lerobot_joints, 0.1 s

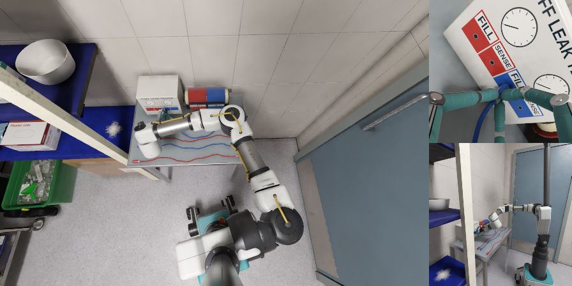R joints 96 1 -97 86 -148 96 -18, 711 99 68, 82 -24 -52, 1 -90 43, 6, tips 0 -10 198, 6 4 198, -10 4 199. Torso joints 247. Base. Camera 147 -17 944, 35 -10 -93, -28 -96 0
{"j1.pos": 96.3, "j2.pos": 1.0, "j3.pos": -97.1, "j4.pos": 86.0, "j5.pos": -148.3, "j6.pos": 96.0, "j7.pos": -17.9, "grip.pos": 3, "thumb_x.pos": 0.0, "thumb_y.pos": -10.0, "thumb_z.pos": 198.4, "index_x.pos": 6.1, "index_y.pos": 3.8, "index_z.pos": 197.6, "middle_x.pos": -10.1, "middle_y.pos": 4.5, "middle_z.pos": 198.8, "t1.pos": 247.0, "forward.pos": 0.0, "left.pos": 0.0, "turn_left.pos": 0.0}

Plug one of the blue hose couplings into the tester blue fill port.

{"j1.pos": 97.5, "j2.pos": 1.3, "j3.pos": -98.2, "j4.pos": 84.6, "j5.pos": -147.5, "j6.pos": 94.1, "j7.pos": -17.9, "grip.pos": 0, "thumb_x.pos": 0.0, "thumb_y.pos": -5.0, "thumb_z.pos": 197.0, "index_x.pos": 0.7, "index_y.pos": 0.9, "index_z.pos": 195.6, "middle_x.pos": -1.8, "middle_y.pos": 1.4, "middle_z.pos": 196.3, "t1.pos": 245.8, "forward.pos": 0.1, "left.pos": -0.1, "turn_left.pos": 0.0}
